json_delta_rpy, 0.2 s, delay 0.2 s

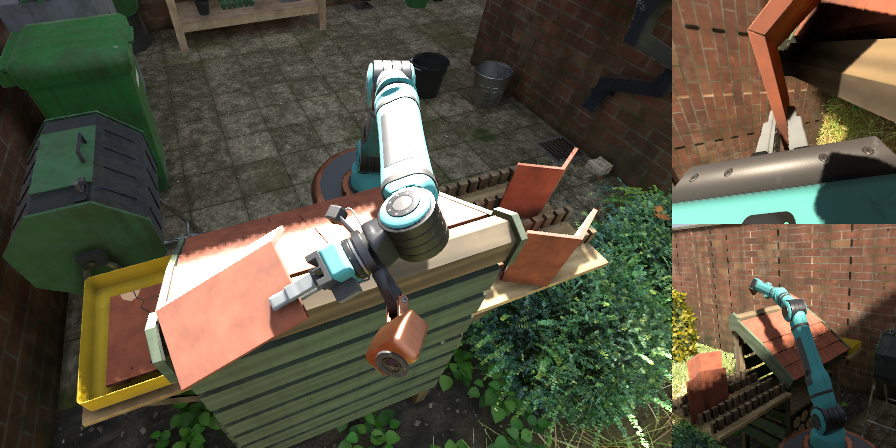R 997 285 1127, 71 -58 -41, -50 1 -87, 11. Base. Camera 1204 502 1630, -57 -34 -75, -51 86 0

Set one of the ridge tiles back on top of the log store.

{"arm": {"position": {"x": -3.1, "y": 11.1, "z": -30.0}, "rotation": {"roll": -2.8, "pitch": 4.7, "yaw": -3.4}, "grip": 0.09}}
